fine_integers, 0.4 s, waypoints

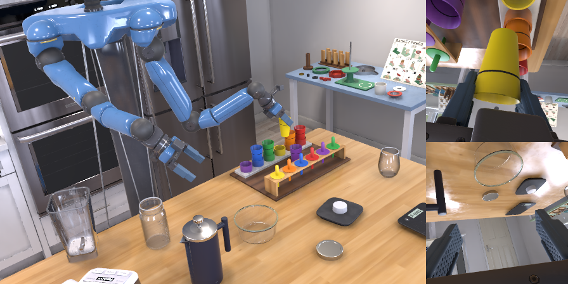R 603 389 287, 13 73 -67, -95 27 12, 94. L 65 764 187, -23 58 -79, -93 -37 -1, 51. Base. Camera 1955 546 1049, -89 -6 -44, -1 99 -11
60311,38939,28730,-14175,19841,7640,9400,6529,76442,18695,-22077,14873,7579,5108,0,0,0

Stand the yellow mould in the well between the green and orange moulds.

60310,38986,28715,-14177,19846,7633,9400,6599,73608,15799,-22178,14821,7660,4121,14,-20,6
